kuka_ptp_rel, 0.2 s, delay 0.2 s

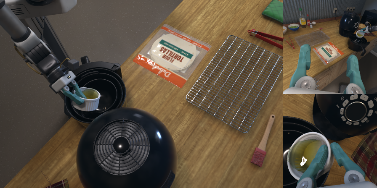R joints 108 39 16 137 -41 -43 126, 157 -554 188, 51 -62 -60, -23 -77 60, 3. L joints 40 29 25 103 -116 -82 -137, 478 124 428, 12 -97 -22, -98 -9 -15, 72. Torso joints 881. Camera 353 -914 844, 0 47 -88, 99 -12 -7

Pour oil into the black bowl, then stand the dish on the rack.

R: PTP_REL {A1 -1.95, A2 -0.48, A3 -0.87, A4 0.42, A5 1.38, A6 -0.64, A7 -4.27}
R: GRIP(0.1)
